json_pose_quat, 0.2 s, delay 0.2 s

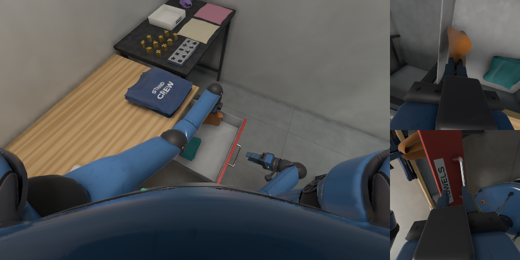R 342 -304 761, 46 70 -55, -26 -49 -83, 34. L 607 -110 818, 18 -9 -98, -88 44 -20, 9. Base. Head 0 63. Camera 94 0 1572, 45 0 -89, 0 -100 0
{"right": {"position": [0.342, -0.304, 0.761], "rotation": [0.449, -0.850, 0.230, -0.148], "gripper": 0.034}, "left": {"position": [0.607, -0.110, 0.818], "rotation": [0.052, -0.522, 0.847, -0.085], "gripper": 0.009}, "base": [0.000, 0.000, 0.000], "head": [0.001, 1.098]}

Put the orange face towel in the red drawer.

{"left": {"position": [0.589, -0.101, 0.789], "rotation": [0.051, -0.518, 0.850, -0.079], "gripper": 0.001}}
